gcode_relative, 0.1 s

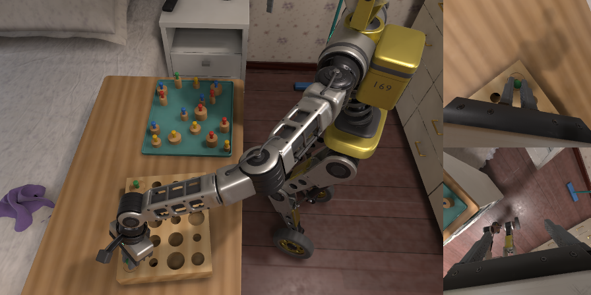R 379 -270 250, 0 0 -100, 0 -100 0, 110. L 349 751 77, 9 30 -95, 95 -30 0, 14. Base. Camera 13 878 923, 28 -53 -80, -89 -46 -1

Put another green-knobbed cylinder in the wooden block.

T2 G91 G1 X0.0 Y0.0 Z0.0 A0.0 B0.0 C0.0 S36.4
